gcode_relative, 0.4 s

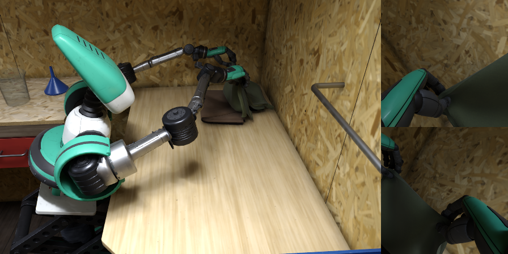R 729 203 178, 51 21 -83, 80 22 55, 1, tips 22 43 123, 23 61 126, 4 58 125, -13 52 122, -27 55 109. L 771 414 178, 64 -21 -74, -72 16 -67, 0, tips 17 -44 122, 16 -60 126, 5 -57 125, -12 -53 122, -27 -54 109. Base. Camera 211 -956 773, 21 81 -54, 97 -26 -2

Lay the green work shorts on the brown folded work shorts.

T1 G91 G1 X-15.5 Y3.9 Z-15.5 A-0.3 B-0.8 C-1.6 S0.0
T2 G91 G1 X-16.1 Y3.3 Z-16.1 A0.4 B0.6 C0.1 S0.0
